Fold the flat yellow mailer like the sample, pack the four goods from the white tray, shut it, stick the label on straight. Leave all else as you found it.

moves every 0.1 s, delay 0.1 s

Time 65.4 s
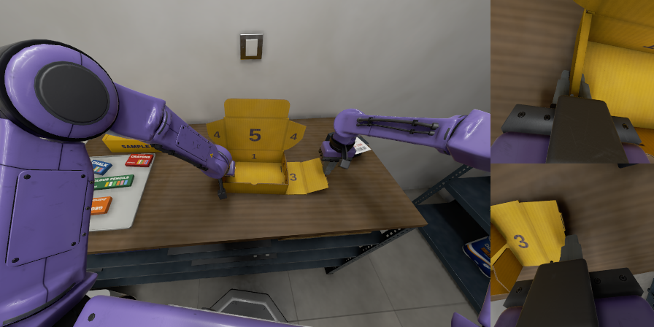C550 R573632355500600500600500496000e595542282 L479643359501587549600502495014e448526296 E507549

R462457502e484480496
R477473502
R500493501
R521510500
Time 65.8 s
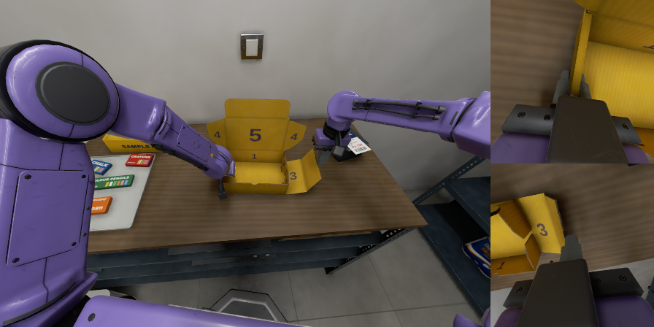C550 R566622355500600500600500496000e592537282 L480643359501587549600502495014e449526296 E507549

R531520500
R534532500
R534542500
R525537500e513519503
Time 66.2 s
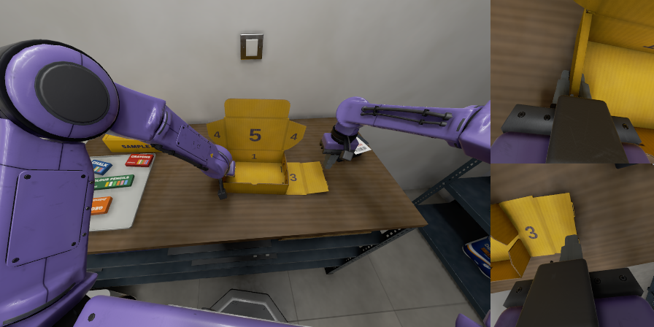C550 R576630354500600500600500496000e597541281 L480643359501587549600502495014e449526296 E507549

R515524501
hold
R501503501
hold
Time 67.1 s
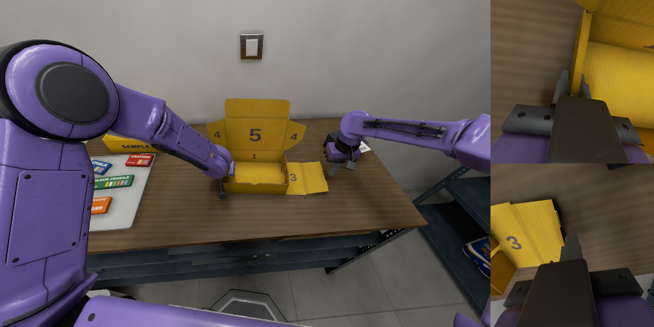C550 R579639354500600500600500496000e598546283 L480643359501587549600502495014e449526296 E507549

R488519502
R485493502
R484471502e496486495
R479454502e494478492
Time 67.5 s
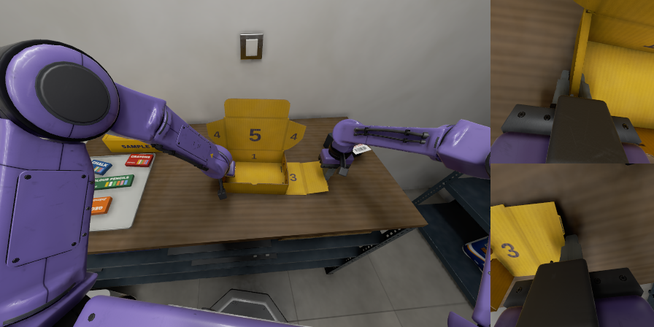C550 R576641354500600500600500496000e596546284 L479643359500587549600503495014e449526296 E507549

R470447502500500501510e492477491
R461450503500500507509
R455459503500500514540
R457474503500500520540
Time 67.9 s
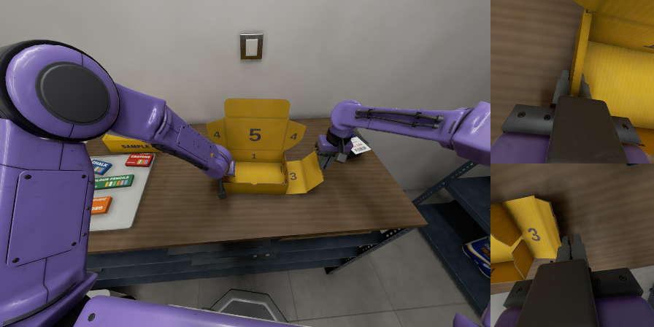C550 R566625355495600500600505496022e595540282 L480643359500587549600502495014e449526296 E507549

R463486503501500522533
R475495503501500517500
hold
hold
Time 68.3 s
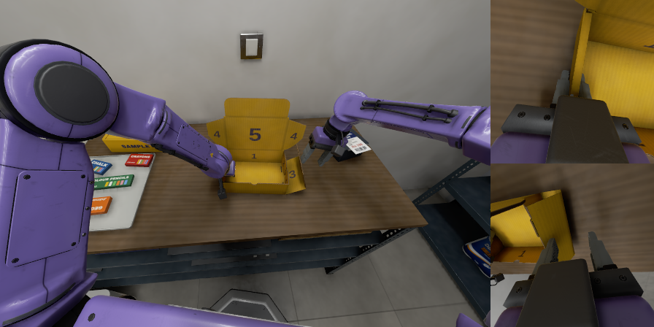C550 R557622355476597501597524496055e598542281 L479643359500587549600502495014e448526296 E507549

hold
hold
hold
R489508502500500508500
R481514502500500516509
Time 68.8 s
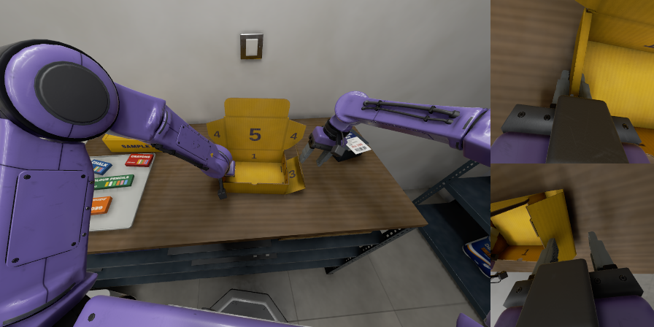C550 R556622355475597501597525496055e598542281 L480643359500587549600502495014e449526296 E507549

R478519502500500522500
R483519502501500524504
R486516502501500523500
R488514502501500521500
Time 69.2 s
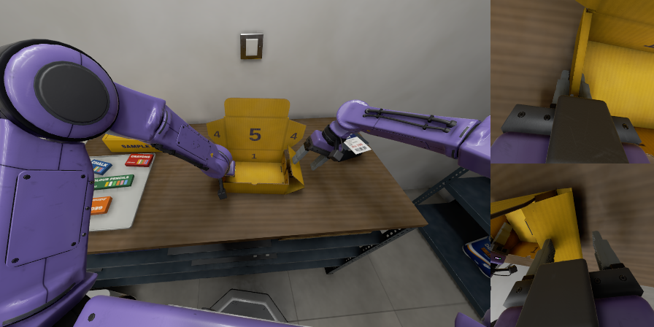C550 R550627356454589502589546496068e604551281 L480643359500587549600502495014e449526296 E507549

R487512502500500517500
R486510502500501512490
R483505502500501505500
R479499502500501500500
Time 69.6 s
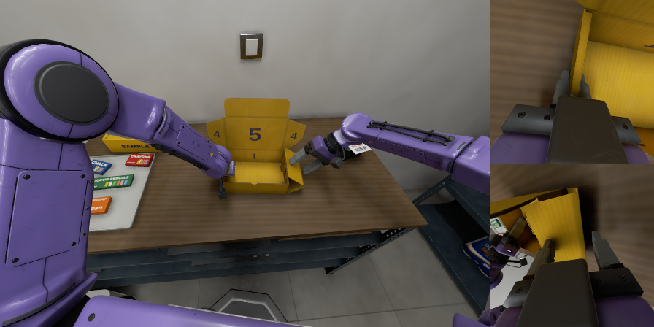C550 R547630356439579503579561496058e607557281 L479643359500587549600502495014e448526296 E507549

R473495502500500497497e488493508
R468493502500500496500e485491509
R465494502500500493505
R466496503499500490500
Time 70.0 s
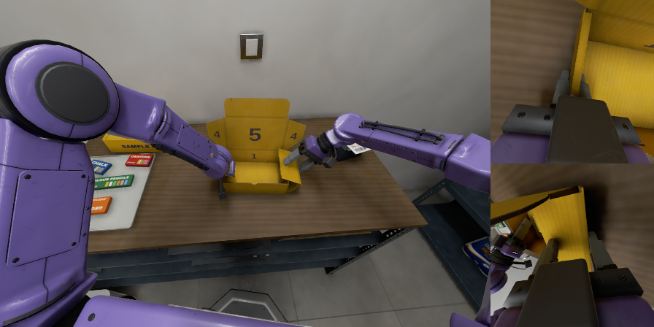C550 R539628356441581503581559496055e603555284 L479643359500587549600502495014e449526296 E507549

R475498502499500491500
R485500502
hold
R498500502500500499500
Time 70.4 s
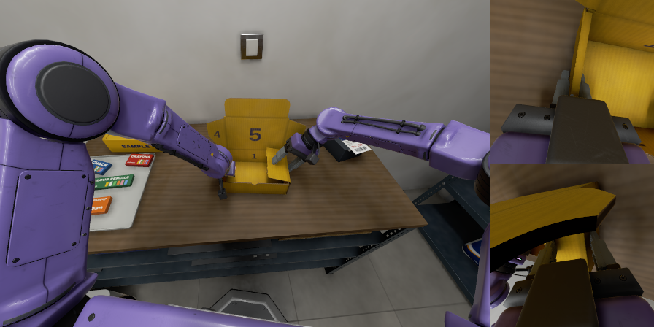C550 R532628356448586502585552496061e597551286 L480643359500587549600502495014e449526296 E507549

hold
hold
hold
hold
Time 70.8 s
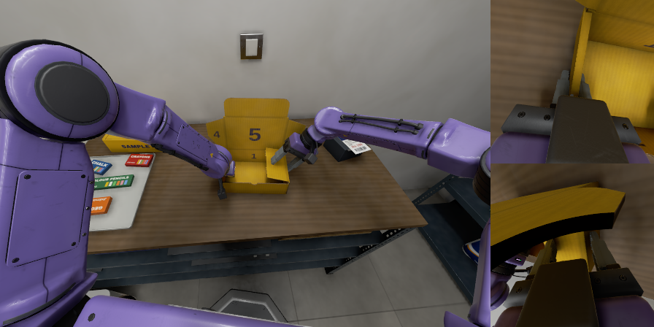C550 R531627357449586502586551496061e596551286 L479643359500587549600502495014e449526296 E507549

R499505502504502495496 L500506501501500501506
R499509502508505490500
R499513503512506485500
R498516502513507483497
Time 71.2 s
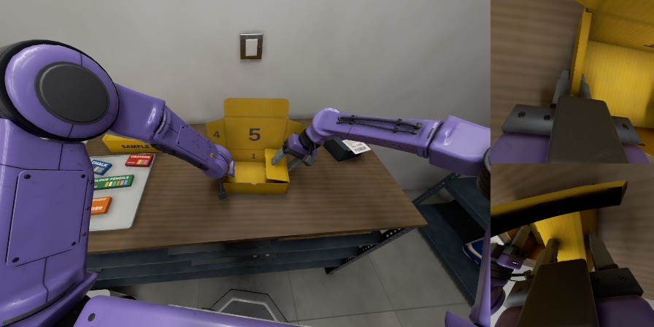C550 R531629357457590510590544496057e594546286 L479643359500587549600502495014e448526296 E507549

R499518503514506482500
R500520502514505482494
R501519503515504481500
R501518502515504482492
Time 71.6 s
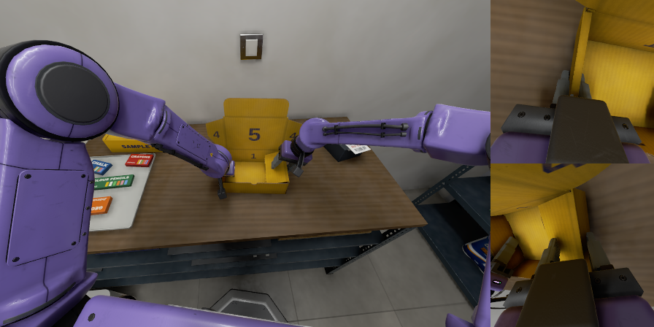C550 R532633358477594526597525496049e582535285 L479643359500587549600502496014e448526297 E507549

R504516503515503482493
R504514502514502484500e433478492
R505511502510501488500e457489495
Re488498499
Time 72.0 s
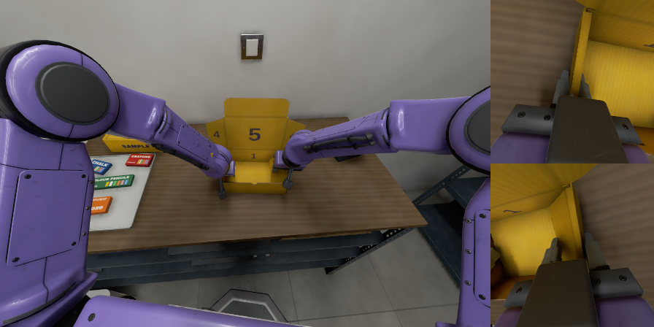C550 R534637358495591541600508496042e563527283 L480643359500587548600502496014e449526296 E507549

Re514505504
Re529510507
R501503502501500498492e525511507
R502506503505500493500e494503503
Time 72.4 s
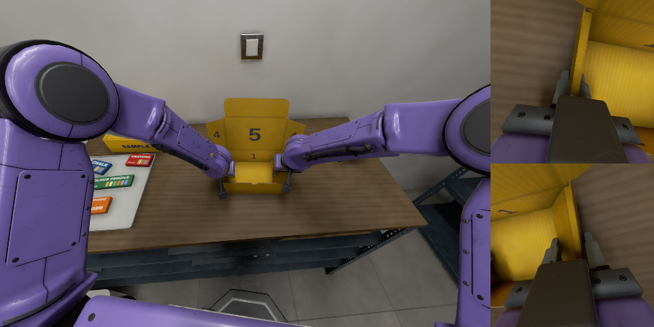C550 R534638357497590543600505496035e568529284 L480643359500587549600502495014e449526296 E507549

R504509503508500489497e463497499
R506510503508500486500e453495498
R507509502505500487494e463498498
R507507501502500492495e481501500
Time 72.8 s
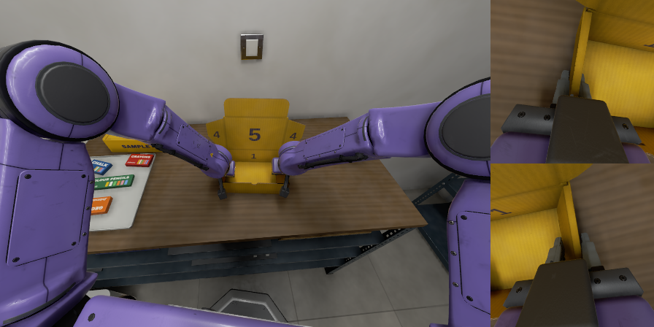C550 R535639358506587549600495496032e560528284 L480643359501587548600502495014e449526297 E507549

R508507501500501495490e490502500
R509506501500501498490
R509506501500502499490
R509507501500502497490
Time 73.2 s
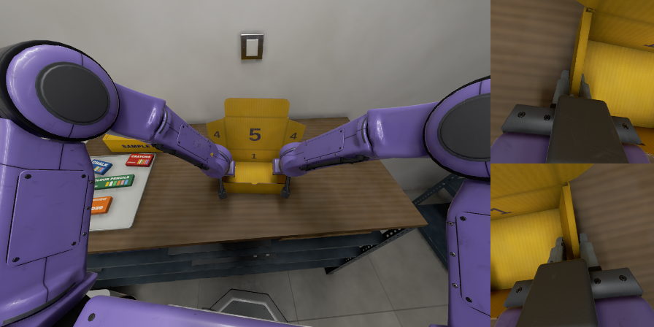C550 R536638358504586550600497497025e561528283 L480643359501587548600502495014e449526296 E507549

R508507501500502496490
R507509502500501495490
R507511502499501495490
R505515501
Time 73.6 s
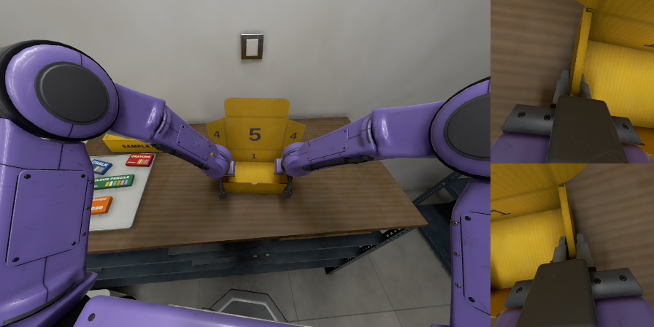C550 R537638358503586550600498496015e561528283 L480643360501588548600502495014e449526297 E507549

R505518501499501496500
R505522501499501497500 L501506502502500502500
R504524501499501498500
R505524501499501498505
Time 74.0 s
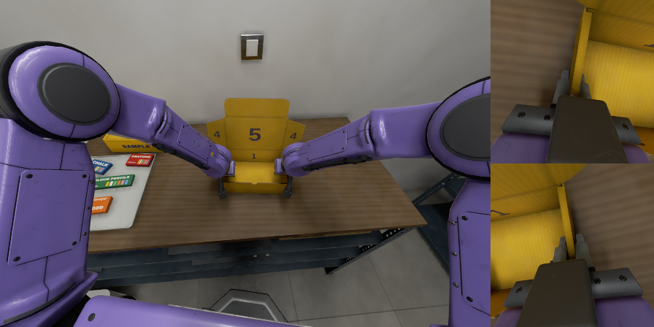C550 R537639359503586551600499496016e561528284 L480643360501587548600502495014e449526298 E507549

R505523501
hold
hold
hold
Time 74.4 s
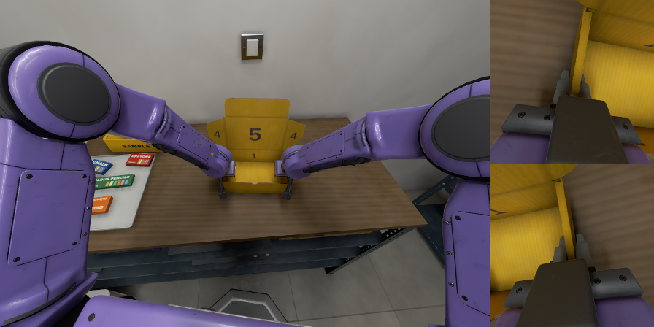C550 R537641358503586551600499496016e560529285 L480643360501587549600502495014e449526297 E507549

hold
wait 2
R503507503499500496500
R502501504499500496490
R502498504499499495500
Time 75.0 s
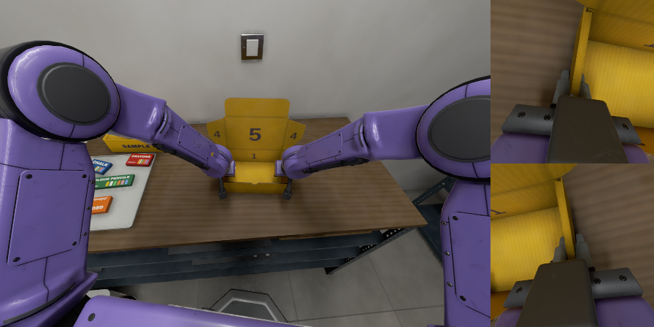C550 R537641358504586550600498496014e559528284 L480643360500587549600502495014e449526297 E507549

R502498504499500495494
hold
R502499502
R502501502
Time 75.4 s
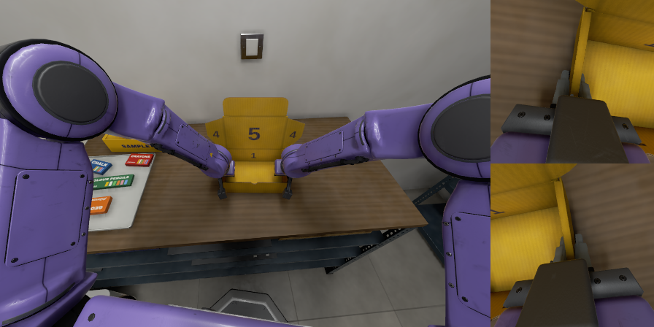C550 R537640358505586550600496497013e559528283 L480643359501587549600501496014e448526296 E507549

R502502502
R502504502
R502505502499501497508
R501508502499501498500
R501510502
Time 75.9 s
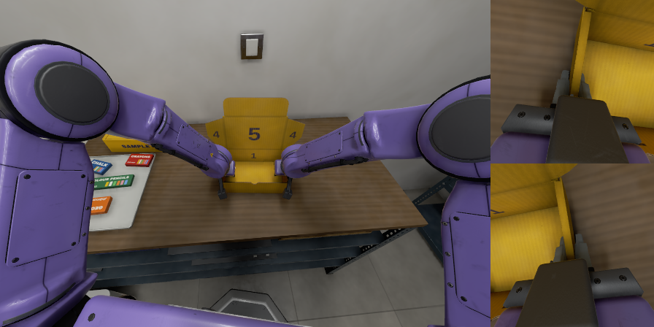C550 R537641358505586550600496497014e558528284 L479643359500587549600502496014e449526296 E507549

R500511502499501500500e497506505
R500514502499501501500e496507506
Re495507505
hold
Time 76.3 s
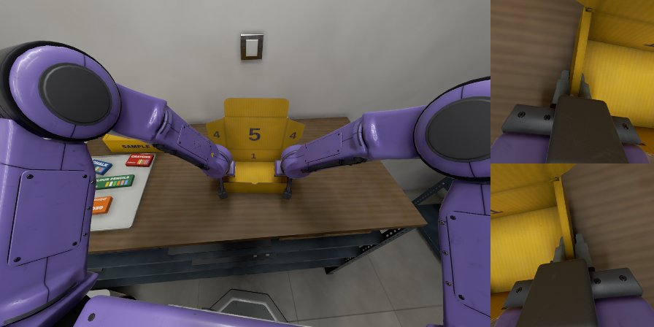C550 R537642359503587550600498497015e560529285 L480643360500587549600502496014e449526297 E507549

R501512502
hold
hold
hold
R501505502500501498512 L500500502502501501512
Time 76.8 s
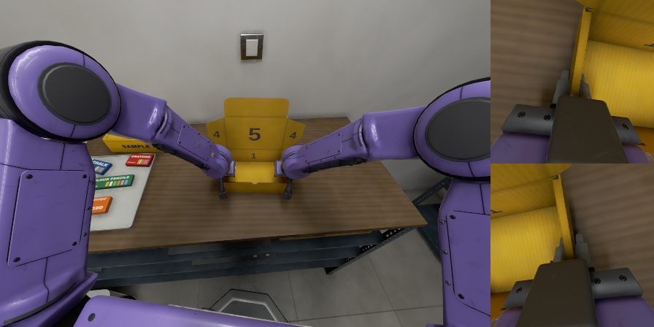C550 R537642359503587550600498497014e560530285 L480643360500587549600502496014e449526297 E507549

R501497502 L500492502
R501479503 L500475502e490486488
R500460503 L501457502502500501500e479479482
R500446501 L501443500e468476478
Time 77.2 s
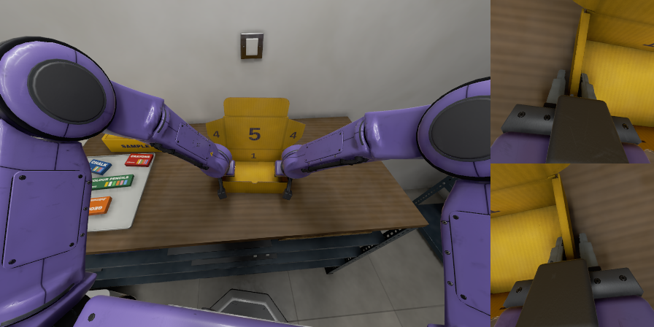C550 R537640358505587549600497496026e562527282 L479639359500587549600503495026e446523292 E507549

R501441499501499500500 L498439498e463478477
R508442499501498500500 L485445494499503501503
R516444501501495501500 L469455491498506502506
R522450501501489501500e557494475 L453468487496512503500
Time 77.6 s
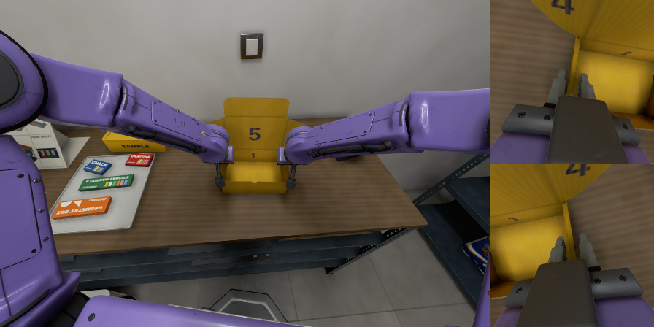C550 R538622358504586550600497497026e572521275 L477621359499587550600504494032e432516286 E507549

R524456501501482502500 L442477483494517504504
R527460500502478503500 L436484480493519505500e412516470
R530460501502476503500 L433488478493520506503e413524465
R533459501503475503500 L431491478493519506500e417531460
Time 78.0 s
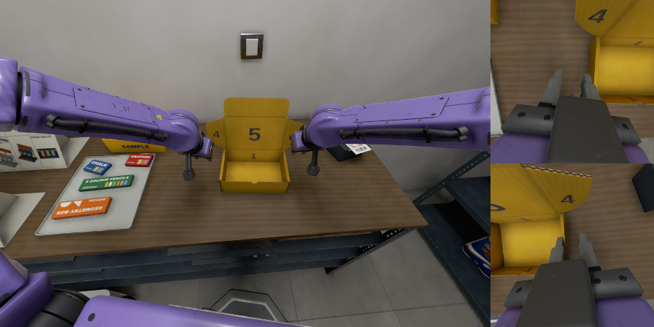C550 R546607358493586551599499515026e594524267 L460613354504589545597507477039e406519276 E507549

R535458500503475503500 L432492477493519505504e418546459
R532462500503478502500 L441493480494517504500e417572466
R528468500502482502500 L450495482495515504500e422596474
R523473500501484501500 L456496486496512504500e438607483
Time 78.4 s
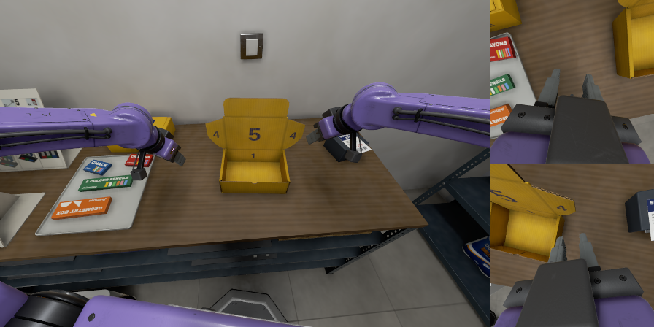C550 R556595358478584550592501540026e611533259 L440610347508592538590509458043e380538265 E507549

R523473501501484501500 L453495487496512504503e456611485
R527468500502481502500 L446493485495513505500
R532465499502479503500 L437491482494516505504e484601479
R533467498503476503500 L431491479494517506500e494580477
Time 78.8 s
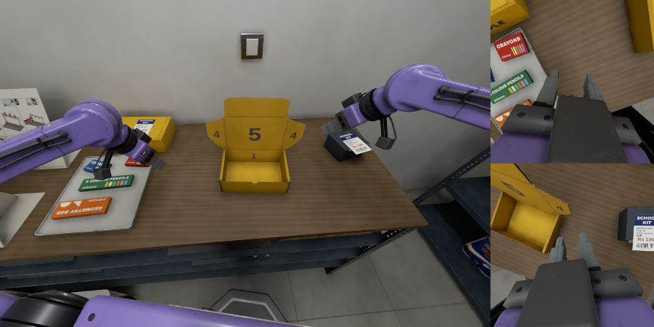C550 R564586358467582546583501556026e617539256 L426607343510594533583510445050e368573259 E507549

R530474498503475503500 L426492478493518506503e499553477
R526484498503475503500 L424492477493518507500e500529477
R522496498503475503500 L425491478493518507504e499515477
R518508498502475503500 L426490477493519507500e499506481
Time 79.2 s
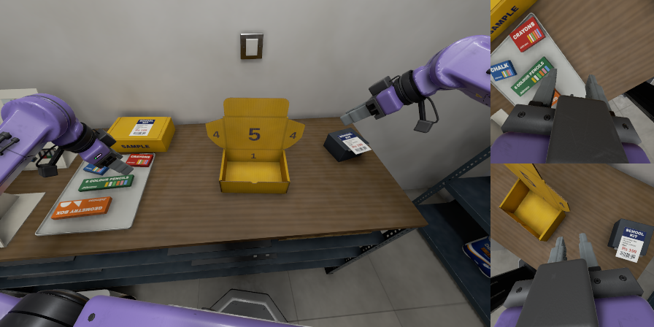C550 R573577358453580538565502576026e620545256 L404604336510596525569511429057e367587252 E507549

R513521498502475503500 L427490477493519506503e499502485
R508533497502475503500 L427492477493520506500e499500488
R504544497503475502500 L430500479493520506505e499499490
R501551497503475502500 L435511480492521507500e500501491
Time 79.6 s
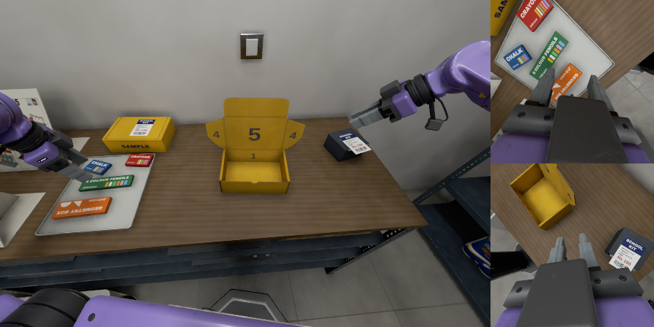C550 R577584357442577526542502591026e621551261 L381601329509598516552509415065e367588248 E507549

R500548497503479502500 L446526483492522507504e500502491
R499533498501486502500 L459543486492523507500e501507490
R500518499 L472558490492522507503e503515491
L484568493493521507500e506524493
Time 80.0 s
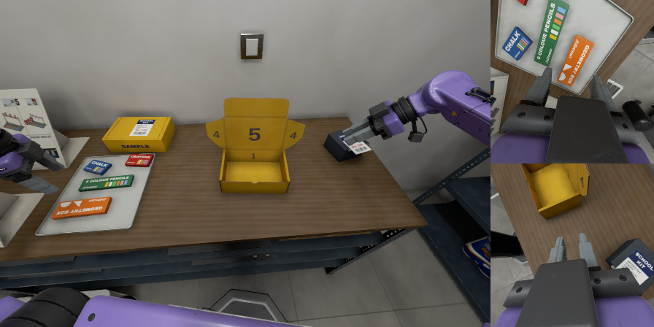C550 R577597356436575514522500598026e620556265 L365609324505600507530505405072e367590244 E507549

L492562496494518506500e506523496
L497542498e505518498
L500521500
hold
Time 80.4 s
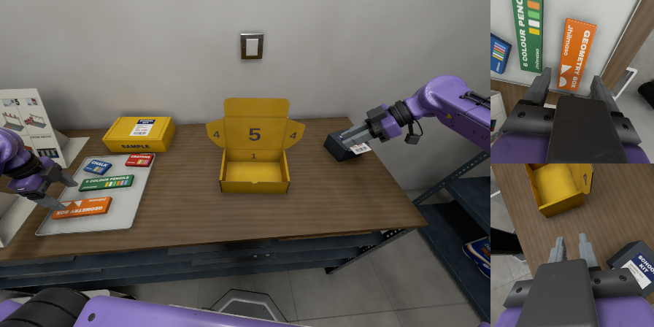C550 R577598356436575513521500598026e620556265 L362627323500600500512500401072e369596243 E507549

hold
hold
hold
hold
R500500499 L499499499
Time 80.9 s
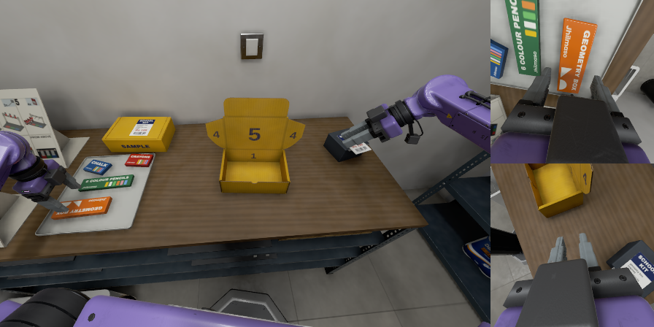C550 R577598356436575513521500598026e620556265 L362628323500600500511500401072e369597243 E507549

R501499498 L499498498
hold
hold
hold
hold
